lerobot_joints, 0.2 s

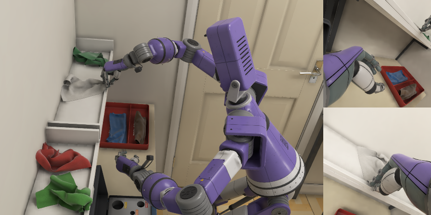R joints 131 36 -84 92 61 -69 52, 660 -100 366, 22 3 -97, 96 14 22, 0, tips 13 41 124, 24 46 124, 2 50 126, -10 43 56. L joints 110 70 -112 115 74 7 72, 492 119 174, 1 -91 -42, -100 -1 0, 31, tips 15 -24 125, 24 -70 125, 6 -70 125, -10 -40 66. Torso joints 375. Base. Camera 241 1267 1305, 10 -80 -59, -98 -19 9
{"right_j1.pos": 130.7, "right_j2.pos": 36.5, "right_j3.pos": -83.7, "right_j4.pos": 91.8, "right_j5.pos": 60.9, "right_j6.pos": -68.7, "right_j7.pos": 51.7, "right_grip.pos": 0, "right_thumb_x.pos": 12.6, "right_thumb_y.pos": 41.2, "right_thumb_z.pos": 123.7, "right_index_x.pos": 24.3, "right_index_y.pos": 45.8, "right_index_z.pos": 124.2, "right_middle_x.pos": 2.1, "right_middle_y.pos": 50.2, "right_middle_z.pos": 125.5, "right_ring_x.pos": -9.9, "right_ring_y.pos": 42.7, "right_ring_z.pos": 55.8, "left_j1.pos": 109.5, "left_j2.pos": 70.4, "left_j3.pos": -111.9, "left_j4.pos": 115.3, "left_j5.pos": 73.8, "left_j6.pos": 7.4, "left_j7.pos": 72.2, "left_grip.pos": 32, "left_thumb_x.pos": 14.8, "left_thumb_y.pos": -23.9, "left_thumb_z.pos": 124.6, "left_index_x.pos": 24.0, "left_index_y.pos": -69.6, "left_index_z.pos": 125.2, "left_middle_x.pos": 6.3, "left_middle_y.pos": -70.2, "left_middle_z.pos": 125.5, "left_ring_x.pos": -9.9, "left_ring_y.pos": -39.8, "left_ring_z.pos": 66.4, "t1.pos": 375.0, "forward.pos": 0.0, "left.pos": 0.0, "turn_left.pos": 0.0}

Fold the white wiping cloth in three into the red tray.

{"right_j1.pos": 131.2, "right_j2.pos": 37.1, "right_j3.pos": -83.4, "right_j4.pos": 93.1, "right_j5.pos": 61.3, "right_j6.pos": -69.6, "right_j7.pos": 52.1, "right_grip.pos": 0, "right_thumb_x.pos": 17.5, "right_thumb_y.pos": 63.8, "right_thumb_z.pos": 113.8, "right_index_x.pos": 20.3, "right_index_y.pos": 37.3, "right_index_z.pos": 120.0, "right_middle_x.pos": 5.3, "right_middle_y.pos": 37.5, "right_middle_z.pos": 118.2, "right_ring_x.pos": -9.9, "right_ring_y.pos": 41.9, "right_ring_z.pos": 56.4, "left_j1.pos": 109.5, "left_j2.pos": 70.4, "left_j3.pos": -111.8, "left_j4.pos": 115.3, "left_j5.pos": 73.8, "left_j6.pos": 7.3, "left_j7.pos": 72.1, "left_grip.pos": 33, "left_thumb_x.pos": 14.8, "left_thumb_y.pos": -23.6, "left_thumb_z.pos": 123.8, "left_index_x.pos": 24.0, "left_index_y.pos": -69.5, "left_index_z.pos": 125.2, "left_middle_x.pos": 6.3, "left_middle_y.pos": -70.4, "left_middle_z.pos": 124.7, "left_ring_x.pos": -9.9, "left_ring_y.pos": -39.8, "left_ring_z.pos": 66.5, "t1.pos": 375.1, "forward.pos": 0.0, "left.pos": -0.1, "turn_left.pos": 0.0}
